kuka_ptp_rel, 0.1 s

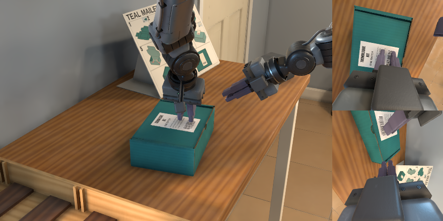R joints -29 11 -56 99 62 -12 -84, 253 -78 983, 81 -10 -58, 57 -7 82, 6. L joints 62 20 -117 87 -29 -11 51, 357 -8 948, -2 -42 -91, -99 11 -3, 19. Torso joints 782. Base. Camera 220 1016 1457, 17 -89 -43, -98 -18 0

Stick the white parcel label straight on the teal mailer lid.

R: PTP_REL {A1 0.15, A2 1.37, A3 -0.74, A4 0.66, A5 0.73, A6 -0.46, A7 0.68}
R: GRIP(8.2)
L: PTP_REL {A1 -0.32, A2 -0.24, A3 -0.10, A4 -0.65, A5 0.28, A6 0.21, A7 -0.27}
SET_torso({t1 1.1})
